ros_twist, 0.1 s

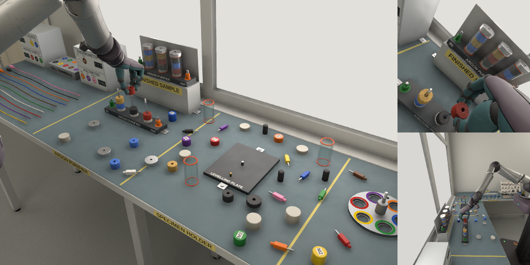R 604 222 128, 0 0 -100, 93 37 0, 23, tips 15 27 124, 24 65 125, 7 65 125, -10 42 56, -22 42 51. Base. Camera 103 -806 665, 51 66 -55, 78 -63 -4

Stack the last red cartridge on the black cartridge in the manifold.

twist: {linear: {x: 0.000, y: 0.001, z: -0.022}, angular: {x: 0.00, y: 0.00, z: 0.00}}
gripper: {position: 0.008}
thumb: {thumb_x: 0.000, thumb_y: 0.000, thumb_z: 0.000}
index: {index_x: 0.000, index_y: 0.000, index_z: 0.000}
middle: {middle_x: 0.000, middle_y: 0.000, middle_z: 0.000}
ring: {ring_x: 0.000, ring_y: 0.000, ring_z: 0.000}
little: {little_x: 0.000, little_y: 0.000, little_z: 0.000}
cmd_vel: {linear: {x: 0.000, y: 0.000}, angular: {z: 0.00}}
